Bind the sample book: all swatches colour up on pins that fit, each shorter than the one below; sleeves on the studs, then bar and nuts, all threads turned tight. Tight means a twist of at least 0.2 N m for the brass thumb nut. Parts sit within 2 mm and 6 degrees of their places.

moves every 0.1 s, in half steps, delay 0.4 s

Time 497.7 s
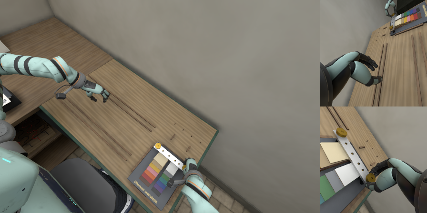C558 R549670274499600499545501589020t512523604i520555605m505555605e554599186 L448645342500600500401500488025t513479604i520442605m505442605e352612349

R497498499499502498500t500498500i500503500m500503500
R499498496500452500500t501498500i500503500m500503500
R499498496500416500500t500497500i500504500m500504500
R499498496502400499500t500498500m500504500
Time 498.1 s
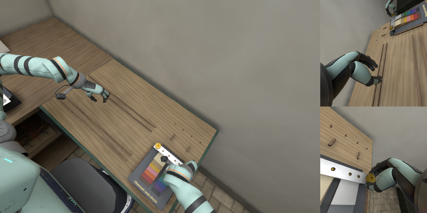C558 R549670274499600500593501537021t512521604i520556605m506555605e558603201 L448645342500600500401500488025t513479604i520442605m505442605e353612349

R499498498502398499500m500504500
R501496497500404500500
R502496499501408502500t501500500m500501500
R502496499501414502500
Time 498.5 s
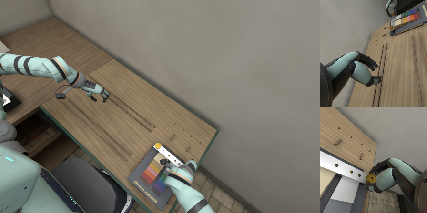C558 R548670275499600499579501561027t512519604i520559605m505558605e557602194 L448645342500600500401500488025t513479604i520442605m505442605e352612349

R502496499503418501500
R499498498503416501500
R497496497501406502500i501495499
R492496497501398502500i501492499e522530549
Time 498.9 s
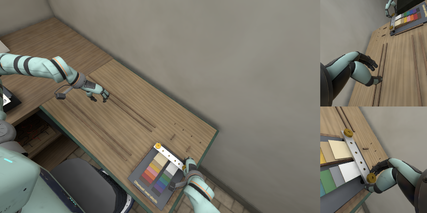C558 R548670274500600498518502598031t512518604i520562605m505562605e553598184 L448645342500600500401500488025t513479604i520442605m505442605e352612349

R489496494501396502500i503488499
R494496496500398500500t500504500i502503500m500495500
R498500501499398498500i501503500e517526586
R501500504499416498500t500504500
